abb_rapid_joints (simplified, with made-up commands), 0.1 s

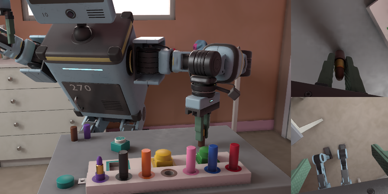R joints 163 35 -79 96 -57 115 -108, 455 -166 302, 0 0 -100, 0 -100 0, 110. L joints 127 88 -80 113 -87 97 -92, 435 482 34, 0 0 -100, 89 -45 0, 18. Torso joints 189. Base. Camera 1221 516 346, -94 -24 -25, -25 97 -1
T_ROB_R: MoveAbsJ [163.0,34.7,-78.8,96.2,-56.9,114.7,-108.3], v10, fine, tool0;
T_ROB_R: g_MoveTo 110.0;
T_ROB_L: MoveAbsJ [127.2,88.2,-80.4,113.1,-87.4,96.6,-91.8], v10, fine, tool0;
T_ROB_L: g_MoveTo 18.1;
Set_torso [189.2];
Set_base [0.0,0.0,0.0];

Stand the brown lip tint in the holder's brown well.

T_ROB_L: MoveAbsJ [127.6,87.8,-80.0,112.8,-87.1,97.3,-91.7], v20, fine, tool0;
T_ROB_L: g_MoveTo 0.2;
